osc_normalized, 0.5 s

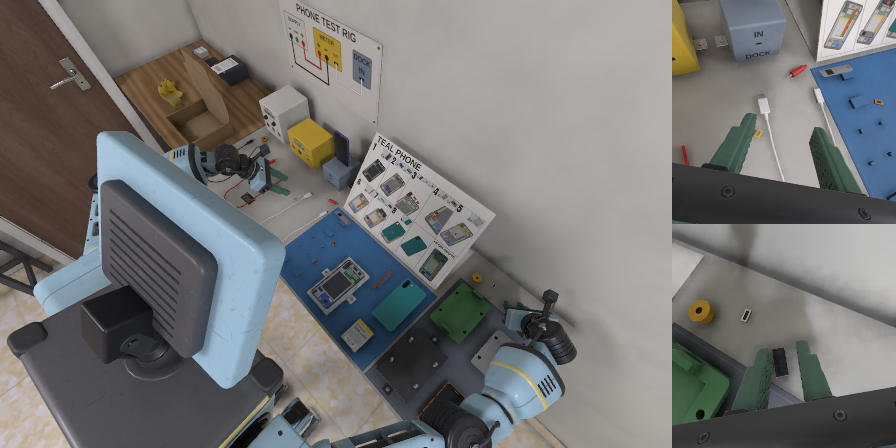R 704 -467 24, 55 34 -77, 51 -86 -1, 26. L 576 306 118, 51 -44 -74, -64 -77 1, 54. Base. Camera 191 -296 945, 38 37 -85, 64 -77 -5

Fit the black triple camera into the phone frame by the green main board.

[0.000, 0.001, 0.001, 0.000, 0.000, 0.000, 0.70, 0.000, 0.000, 0.000, 0.000, 0.000, 0.000, 0.01, 0.000, 0.000, 0.000]
